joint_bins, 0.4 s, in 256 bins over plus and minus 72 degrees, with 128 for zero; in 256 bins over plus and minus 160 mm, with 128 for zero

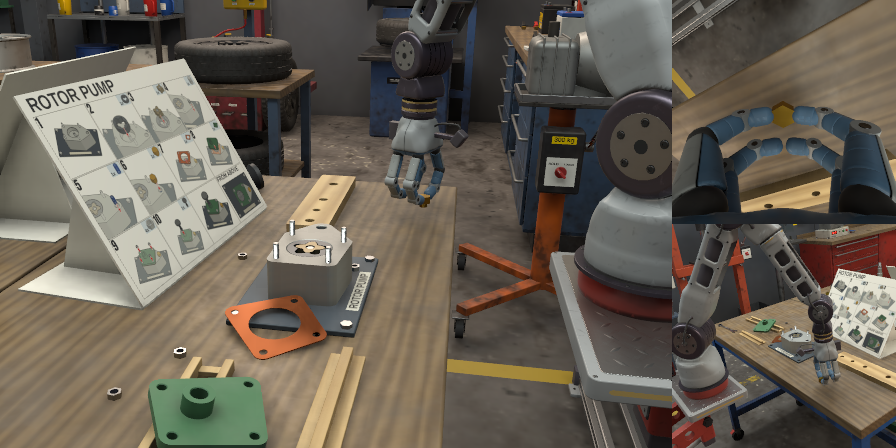R joints 43 24 127 0 29 -108, 618 -295 34, 0 -1 -100, 41 91 -1, 18, tips 18 -17 131, 18 16 131, -18 9 128, -18 -9 128. Torso joints 344. Base. Camera 554 849 405, 16 -92 -34, -98 -18 1

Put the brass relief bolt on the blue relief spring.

105 121 130 129 133 163 6 128 129 128 128 127 128 128 127 127 128 128 128 128 128 128 128
